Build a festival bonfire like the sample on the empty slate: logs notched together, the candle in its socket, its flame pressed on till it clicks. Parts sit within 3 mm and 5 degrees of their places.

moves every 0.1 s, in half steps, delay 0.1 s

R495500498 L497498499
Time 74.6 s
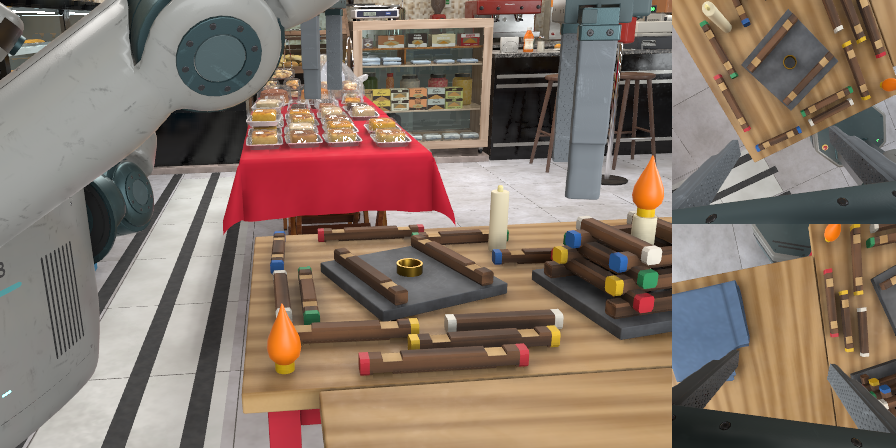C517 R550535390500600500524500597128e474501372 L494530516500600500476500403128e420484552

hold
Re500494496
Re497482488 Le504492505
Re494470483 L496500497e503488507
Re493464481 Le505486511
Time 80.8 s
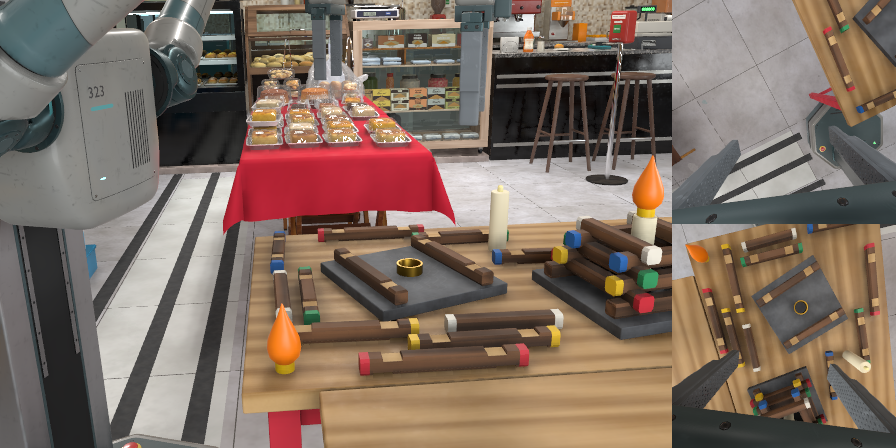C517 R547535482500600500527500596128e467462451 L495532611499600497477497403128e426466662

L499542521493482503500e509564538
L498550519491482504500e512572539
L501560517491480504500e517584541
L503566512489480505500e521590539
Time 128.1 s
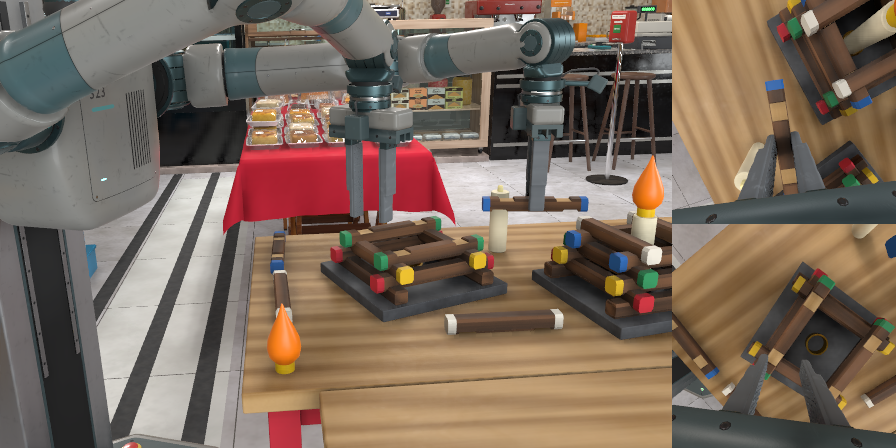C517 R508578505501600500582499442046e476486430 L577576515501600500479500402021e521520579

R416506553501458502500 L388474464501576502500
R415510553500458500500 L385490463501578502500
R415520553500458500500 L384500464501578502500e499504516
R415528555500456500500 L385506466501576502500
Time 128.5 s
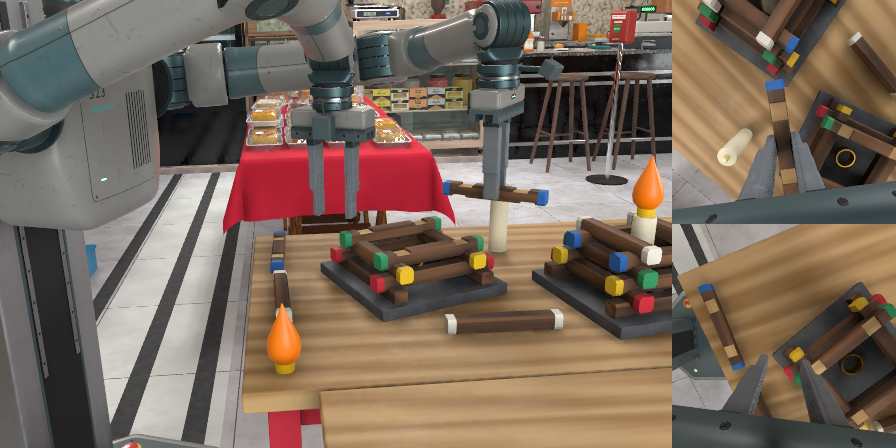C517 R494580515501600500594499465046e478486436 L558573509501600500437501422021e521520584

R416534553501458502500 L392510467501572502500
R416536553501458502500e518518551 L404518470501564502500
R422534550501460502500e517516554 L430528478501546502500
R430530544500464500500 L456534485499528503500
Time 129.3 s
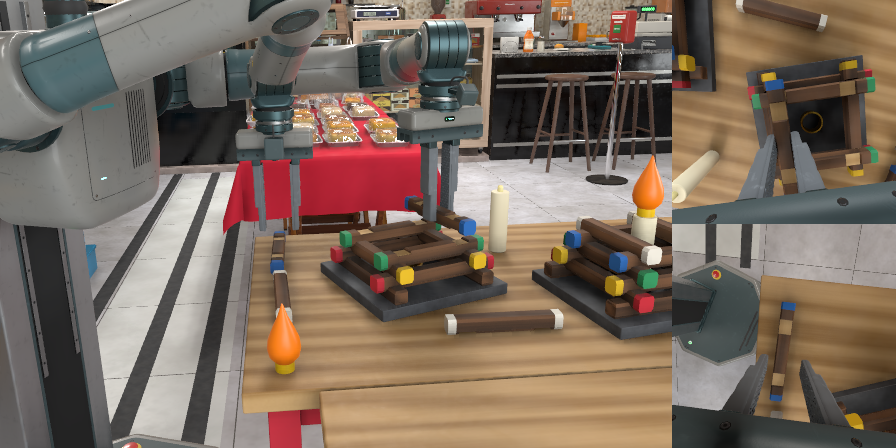C517 R472591530500600500600500505046e482490452 L539579503500600500409500458021e521524585

R496498500500498500500
hold
hold
R497534499 L497510499
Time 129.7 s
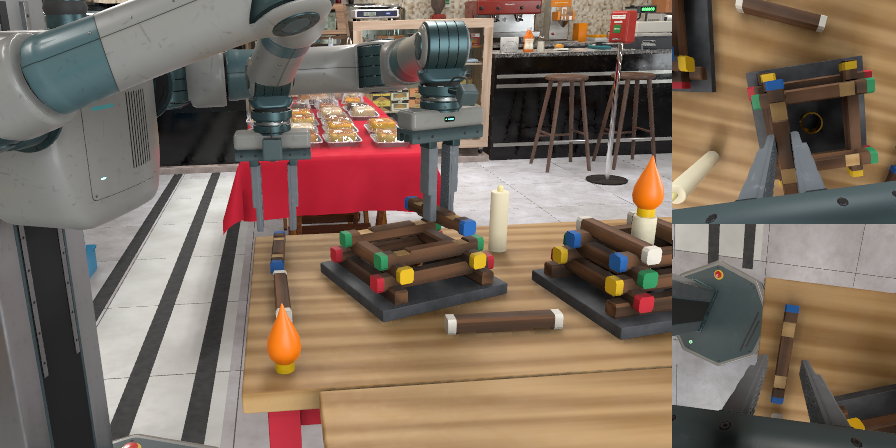C517 R471591530500600500600500506046e483491453 L539579503500600500409500458021e521524585

R498566501500502500500 L498524496
R497572499 L498532496
R498554501 L498528496
R497528499 L496514497
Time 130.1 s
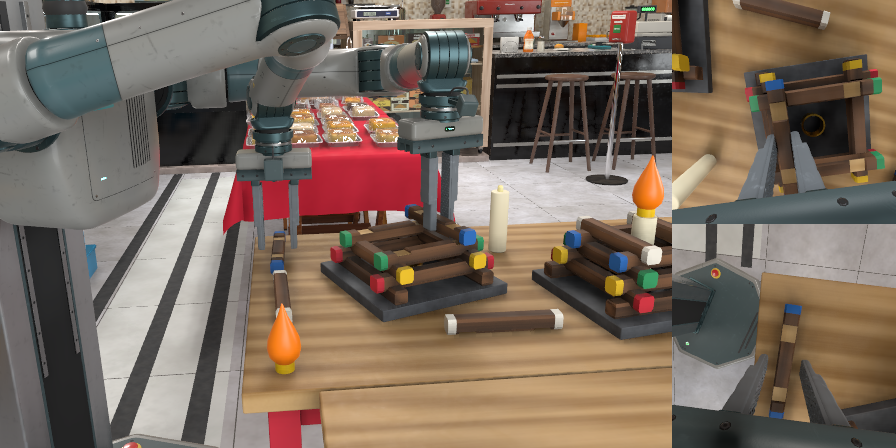C517 R471602530500600500600500505046e485498455 L539584503500600500409500458021e521527585

hold
hold
R497500499500500500460 L497500499500500500525
R499500498500500500460
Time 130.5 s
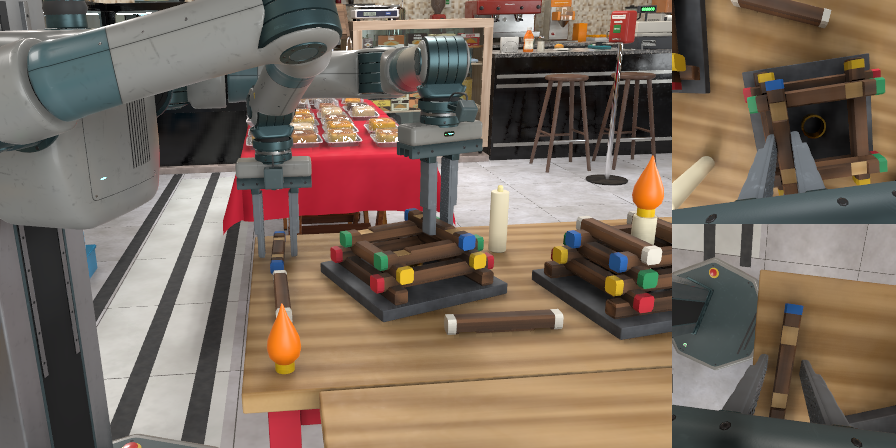C517 R471603530500600500600500505028e485499455 L539585503500600500409500458042e521527585

R499500498500500500471
hold
R497494499 L497494499
R499476498 L498472501
R502452495e489466485 L504448503
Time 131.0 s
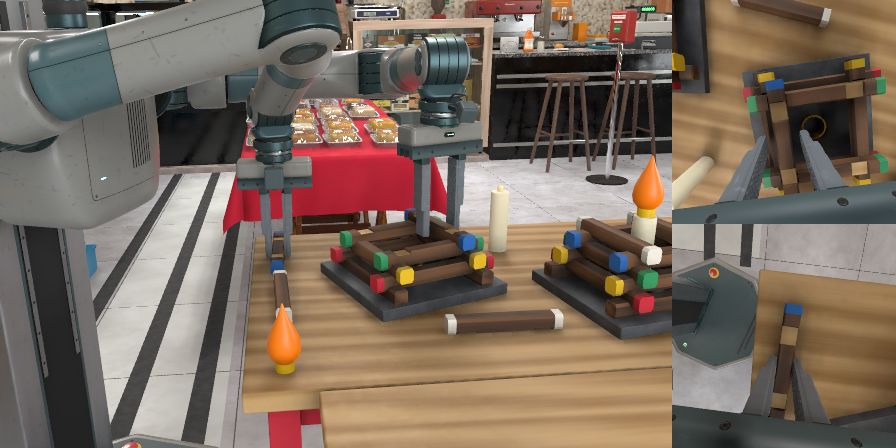C517 R471603530500600500600500505021e485499455 L539585503500600500409500458046e521527585

R519428480499494498500 L524430522
R538416462500490500500 L549428543500500500510
R559420446500484500500 L574442564
R570428436500482500500 L589460577
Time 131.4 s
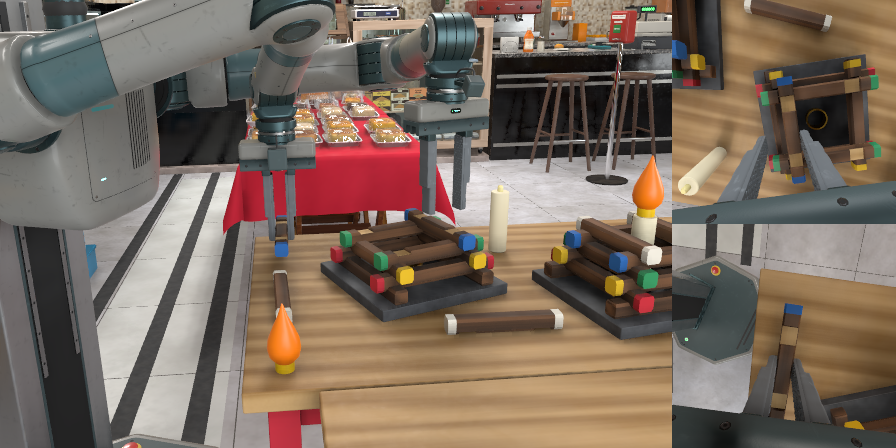C517 R476591526500600500600500509021e482491446 L545573508500600500409500458056e520521589

R578438430500480500500 L595476584
R581444429500480500500 L596482587e494486529
R582456426500478500500 L597488585e497486517
R585468422499478498500 L597492585
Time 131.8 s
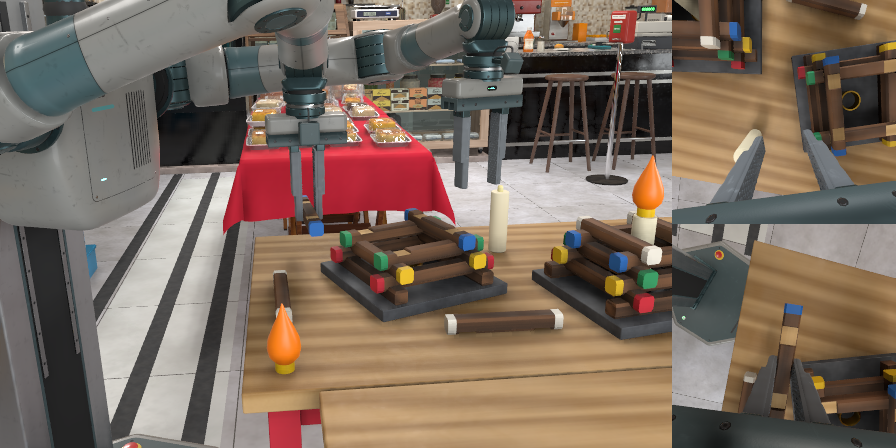C517 R490580514500600500598500521021e478490431 L562569522499600499409499458056e519519595

R588478419499478498500 L590496579
R590484418499478498500 L582498572
R583490423499480498500e490520456 L564498556
R572498433499482498500 L546498540
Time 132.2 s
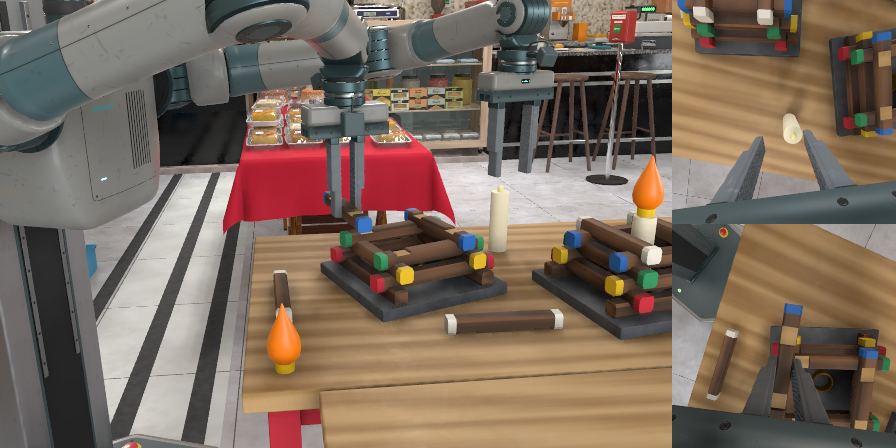C517 R506576500500600501594500535021e476493421 L578569536499600499409499458056e519518595

R550512452499486498500 L524498522
R528522471
R511520486
hold
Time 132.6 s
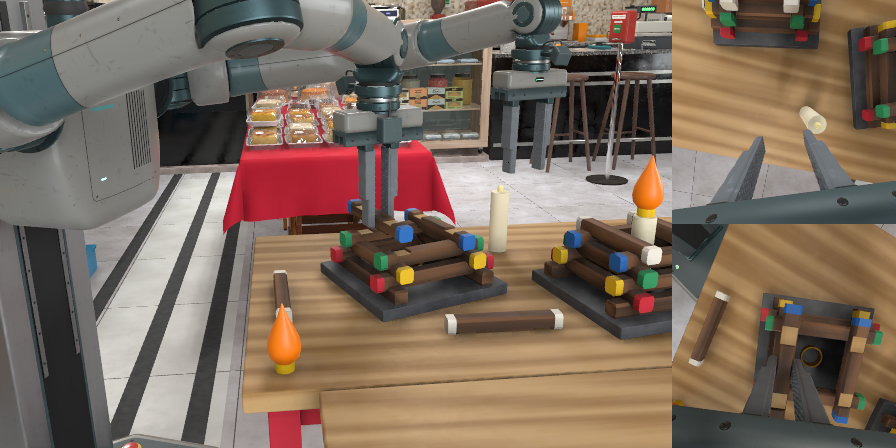C517 R515579492500600500591500542021e476497418 L583569541499600499409499458056e519518595

R499502498
hold
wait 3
L498496496
hold
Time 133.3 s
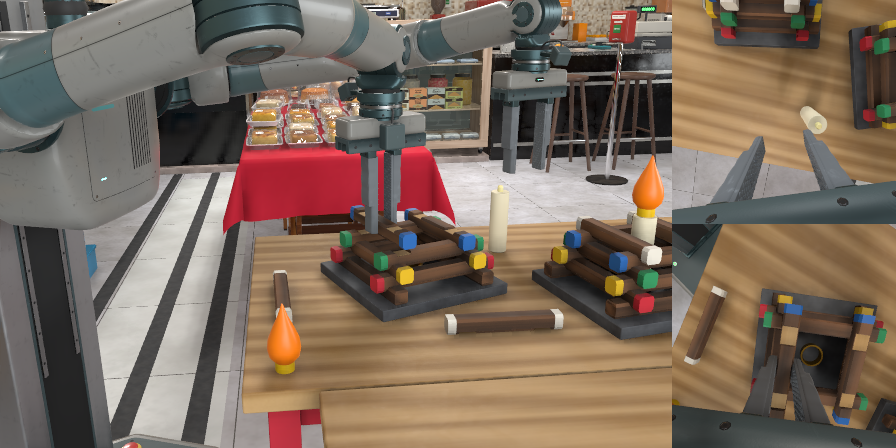C517 R515580492500600500591500542021e476497418 L583569540500600500409500458056e519518595

L496496497
hold
hold
hold
R498508501500498500500
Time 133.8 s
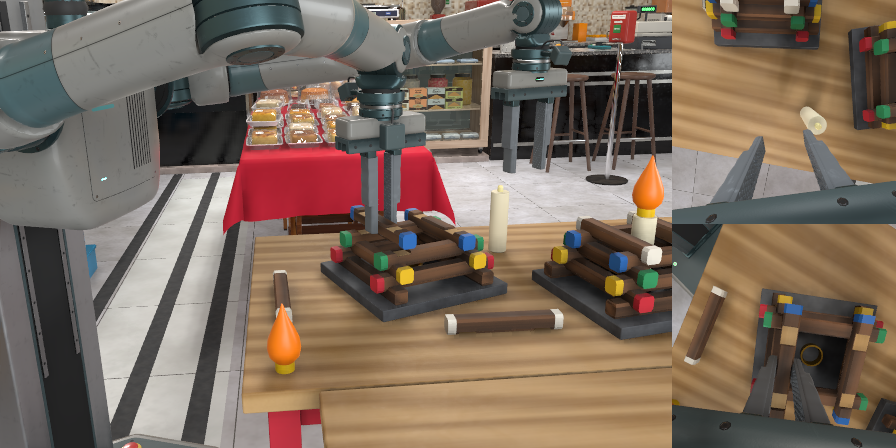C517 R515580492500600500591500542021e476497418 L583569540500600500409500458056e519517595

R499520503
R498526501
R498524501
R497516499
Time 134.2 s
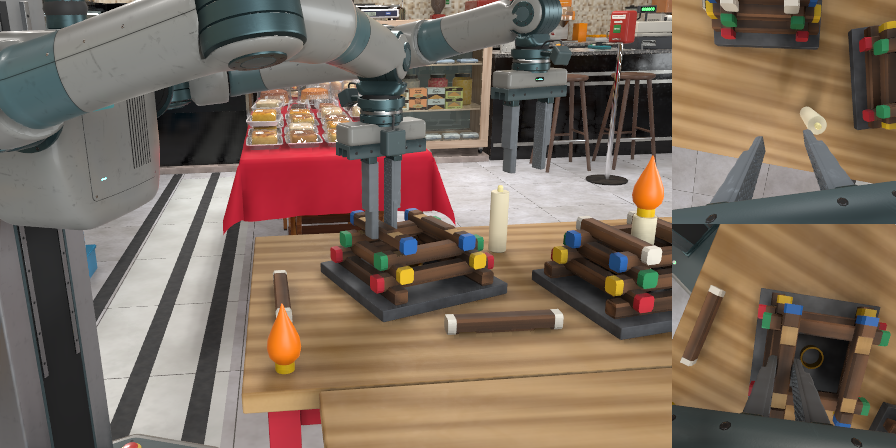C517 R515583492500600500590500543021e477499418 L583569540500600500409500458056e519518595

R497508499500500500525
hold
hold
hold
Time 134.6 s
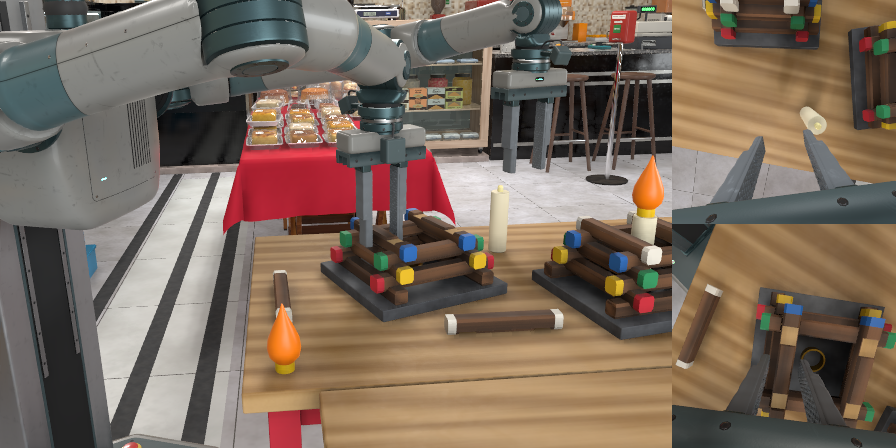C517 R515585492500600500590500543046e477500418 L583569540500600500409500458056e519517595

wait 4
R497494499
R497474499
R500452496500504500500
R511440486500520500500
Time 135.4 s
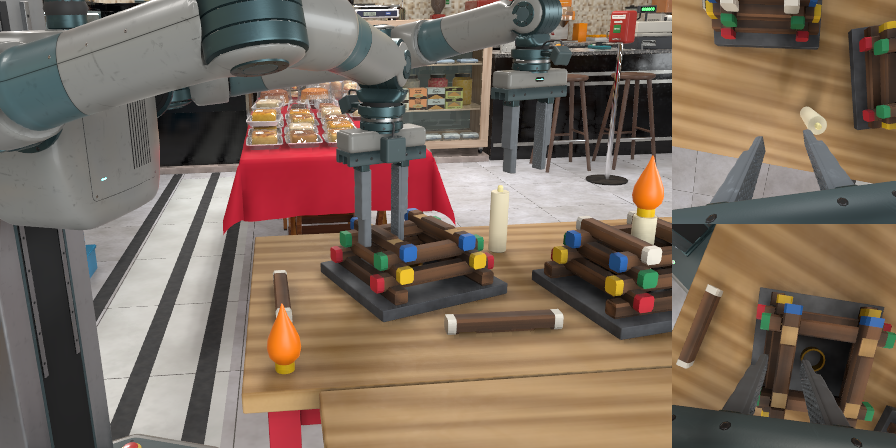C517 R515583492500600500591500543046e476498418 L583569540500600500409500458056e519518595

R523444474500538500500
R537462461500554500500e489480492
R543484455500564500500e492488493
R546498452500568500500
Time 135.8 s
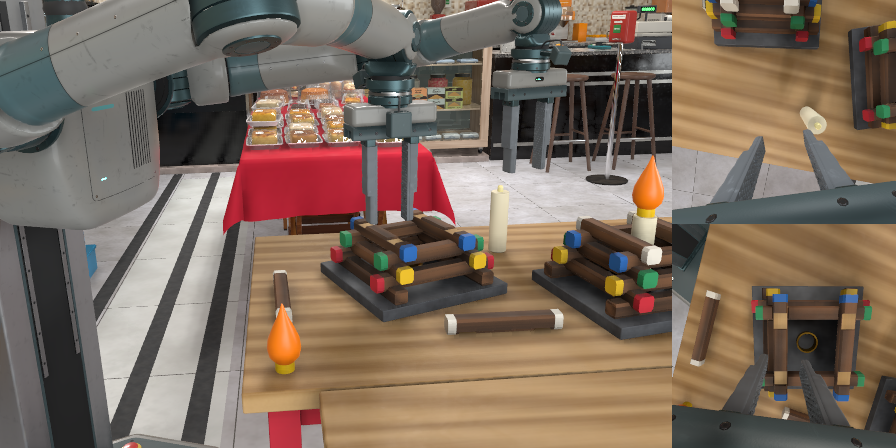C517 R520574487500600500598500520046e474494417 L583569540500600500409500458056e519518595

R547502454499570498500
R546502452499570498500
R546502452499570498500
R546502452499568498500
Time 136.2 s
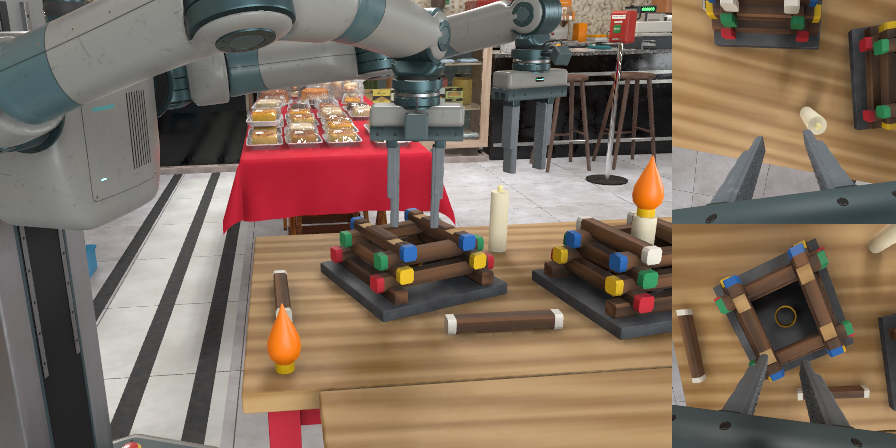C517 R529575479500600500597500476046e474494415 L583569540500600500409500458056e519518595

R546504452499568498500
R547510454499568498500
R547520454499570498500e508514507
R546530452499570498500e511520508
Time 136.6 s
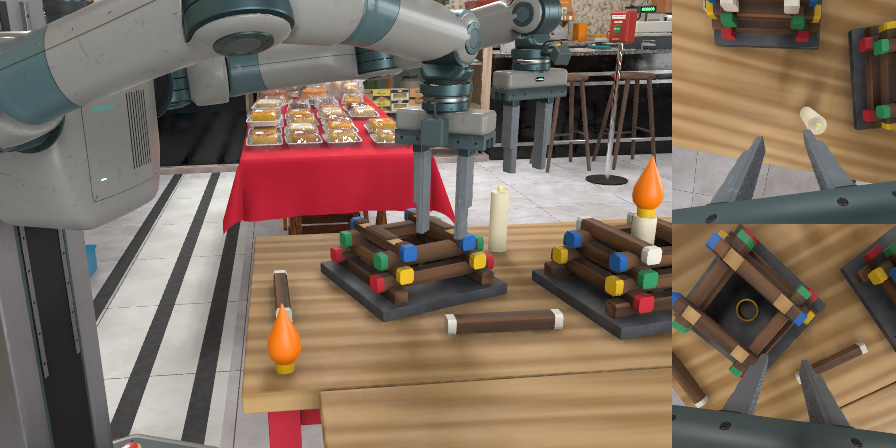C517 R536576472500600500582500442046e474495415 L583569540500600500409500458056e519518595

R546536452499568498500e514526511
R546542452502568499500e516534510
R547544454501568497500
R543540455499564498500
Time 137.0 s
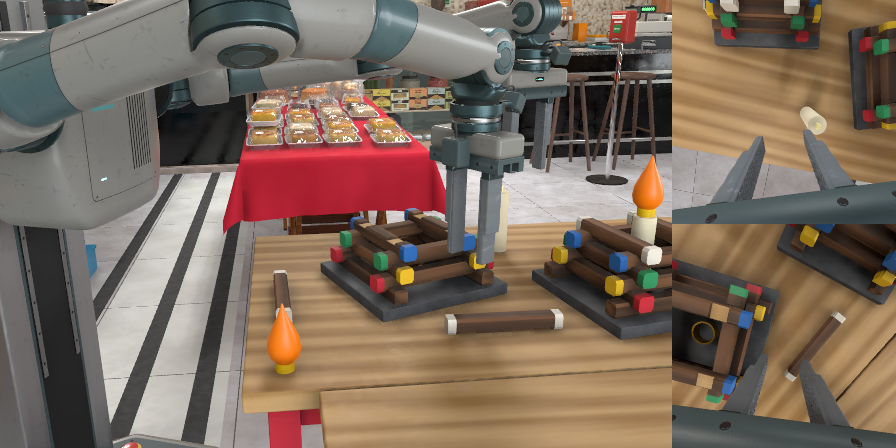C517 R546583462499600500545501411046e476500417 L583569540500600500409500458056e519518595

R539536460499558498500
R529528469499546498500
R522518476499532498500
R512510488499518498500
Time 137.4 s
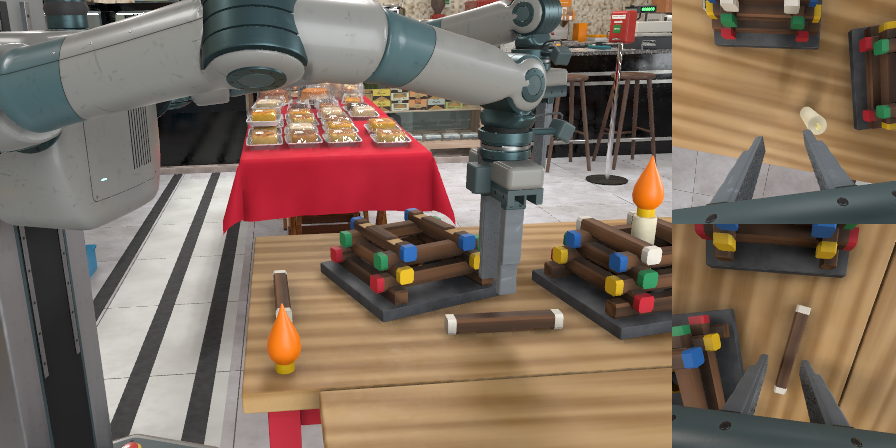C517 R553590456500600500513500401046e478504418 L583569540500600500409500458056e519518595

hold
hold
hold
hold
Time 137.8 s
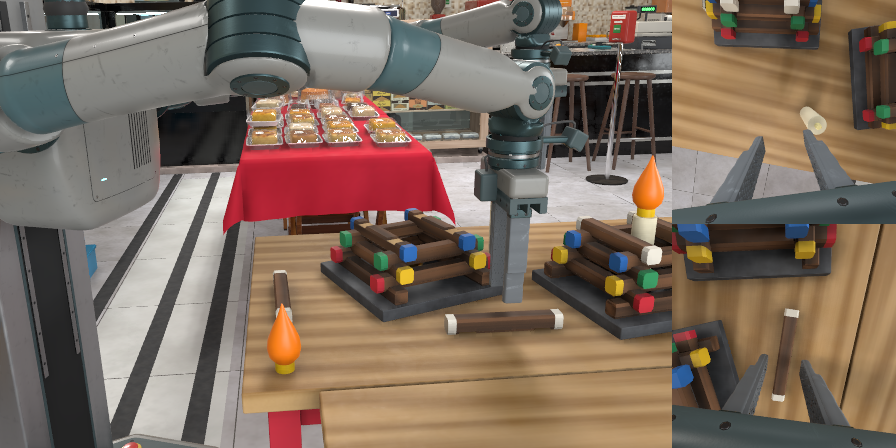C517 R555591455500600500507500400046e478505419 L583569540500600500409500458056e519518595

hold
R495496498
hold
hold
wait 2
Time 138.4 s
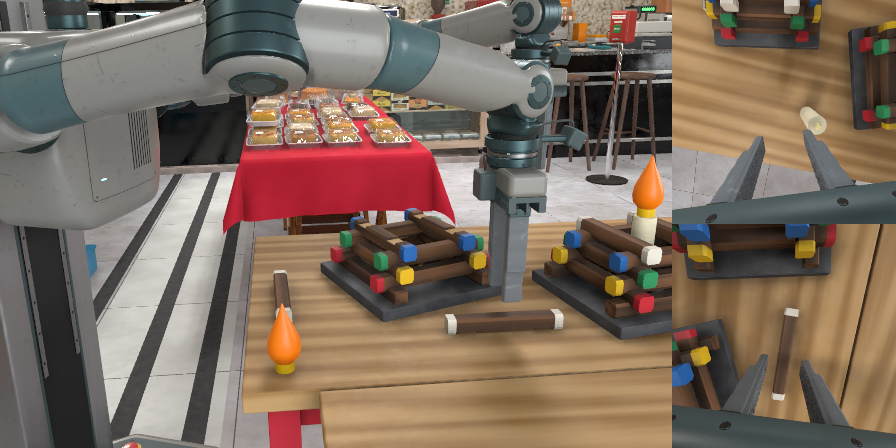C517 R554590455500600500507500400046e478504418 L583569540500600500409500458056e519518595

R499534498
R501566497501502502500
R499576498
R499556498
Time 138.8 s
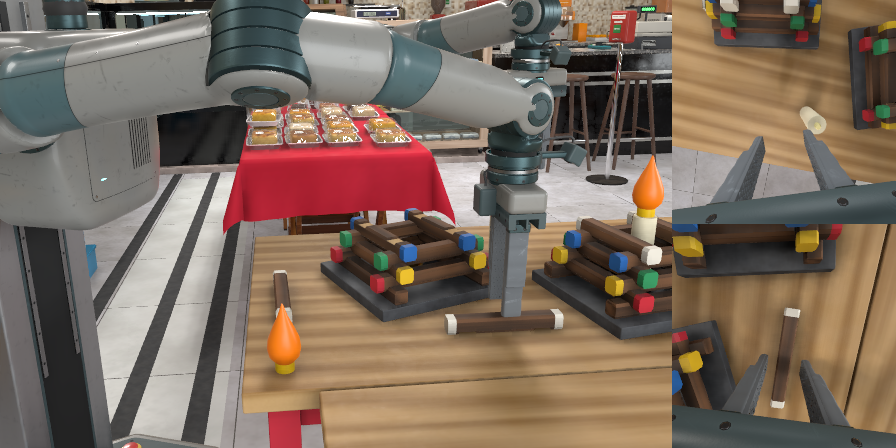C517 R555599454499600500507500400046e480510419 L583569540500600500409500458056e519518595

R497528499
R497510499
hold
R497498499499500498460
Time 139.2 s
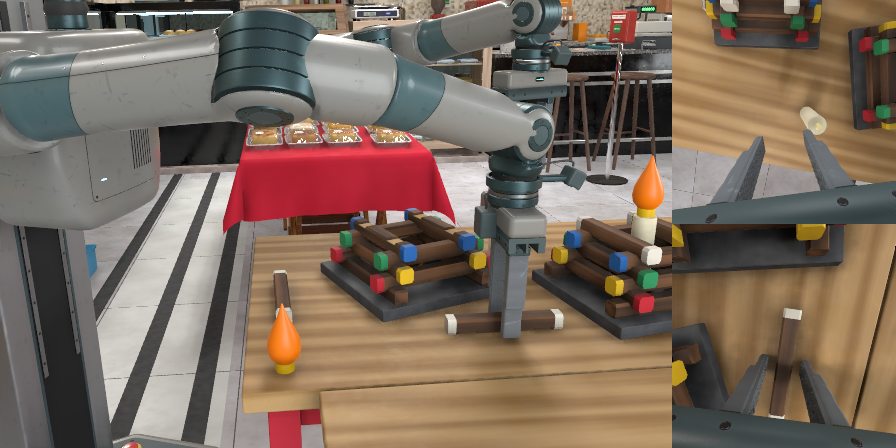C517 R555603454499600500507500400046e480512419 L583569540500600500409500458056e519518595

R497498499499500498460
R497498499500500500460
hold
R497494499
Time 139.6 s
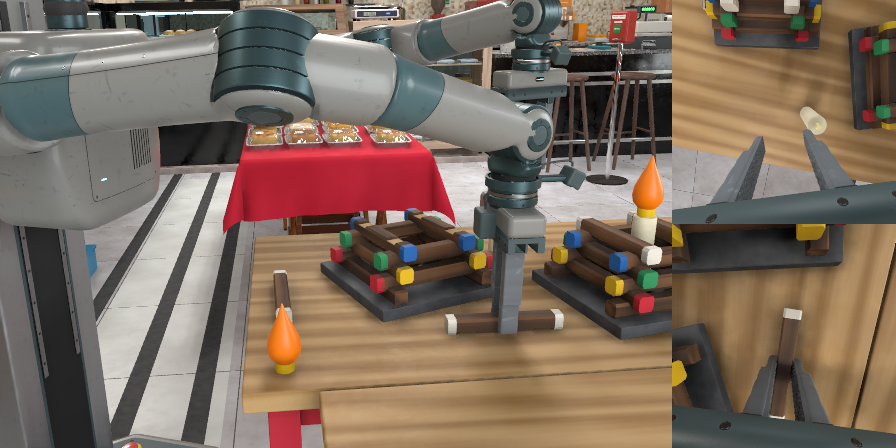C517 R555603454500600500506500400021e480512419 L583569540500600500409500458056e519518595

R497474499
R497446499
R497412499
R493390503500498500500
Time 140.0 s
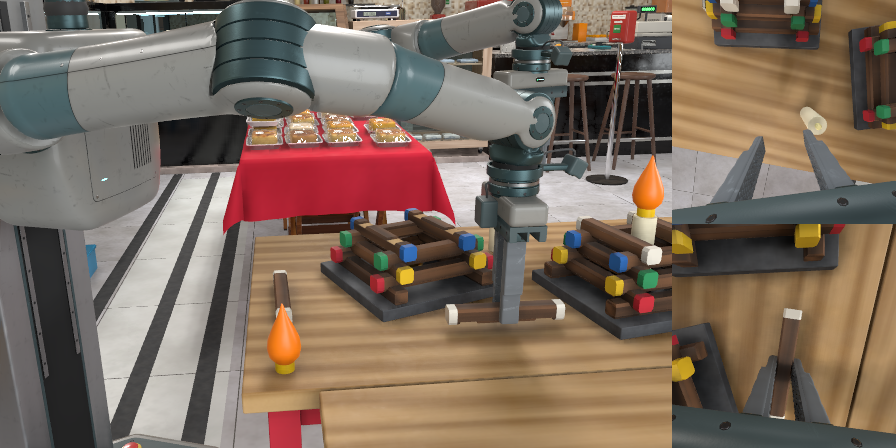C517 R555596454500600500506500400021e479508419 L583569540500600500409500458056e519518595

R482388522500492500500
R465400543500486500500e487438510
R448428569500478500500e488444512
R437448587500472500500
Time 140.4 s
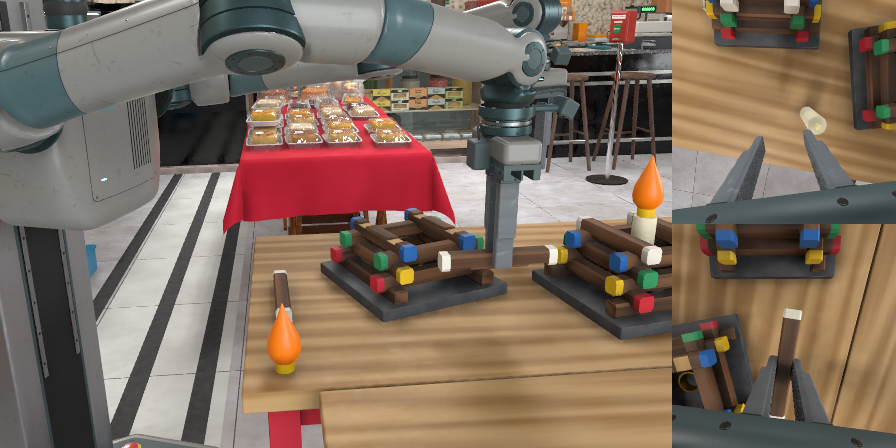C517 R550578461500600500514500401021e476496419 L583569540500600500409500458056e519518595

R429466598501468502500
R426472601501466502500
R429480593501468502500
R435488583501472502500
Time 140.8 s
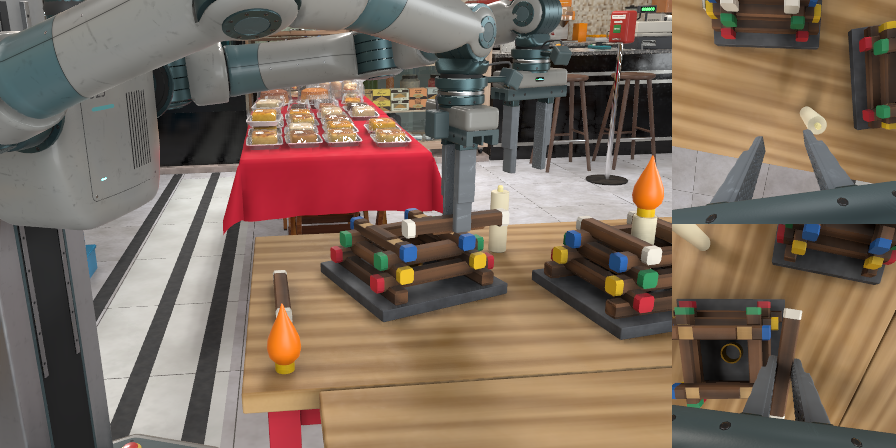C517 R538573479500600499534499406021e475489423 L583569540500600500409500458056e519517595

R453506560503480501500
R470520536
R487520515502496499500
R495510504500498500500
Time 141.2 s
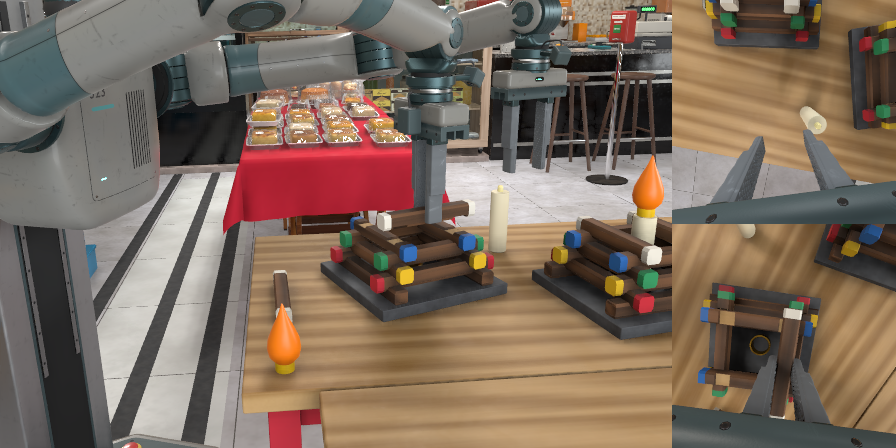C517 R532575487500600500542500409021e476489425 L583569540500600500409500458056e519518595

hold
hold
hold
R496510497
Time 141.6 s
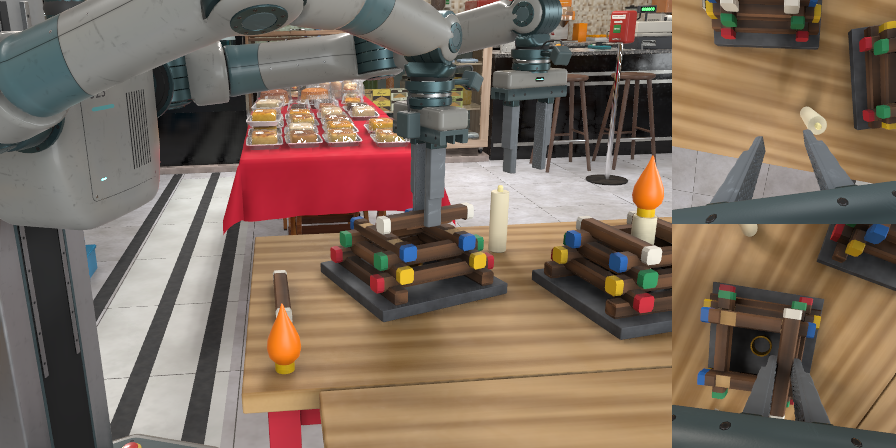C517 R532575487500600500543500409021e476489425 L583569540500600500409500458056e519518595

R497524499
R497530499
R497526499
R497516499
